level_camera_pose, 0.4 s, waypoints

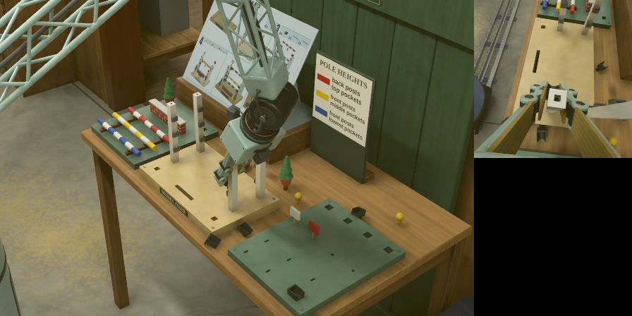R -31 1030 1438, -32 85 42, 80 0 60, 23. Camera 1938, 0 56 83, 100 1 0
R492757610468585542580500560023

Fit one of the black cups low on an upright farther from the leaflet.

R493758609468585541580500560000
